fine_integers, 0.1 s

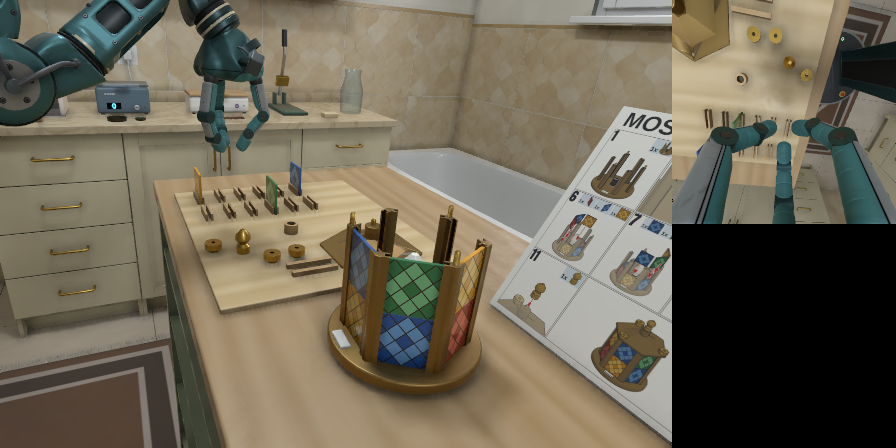R 377 -44 161, -3 0 -100, -75 66 2, 22, tips 0 -19 152, 17 10 152, -17 10 152. Base. Camera -6 -637 324, 68 63 -39, 70 -71 7
37682,-4356,16142,12842,-28354,-198,2183,0,-1894,15245,1681,970,15211,-1671,965,15231,0,0,0

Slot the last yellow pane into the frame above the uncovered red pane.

38890,2143,14965,14989,-27469,-153,2141,0,-1859,15264,1647,993,15208,-1632,1000,15230,-4,0,-1
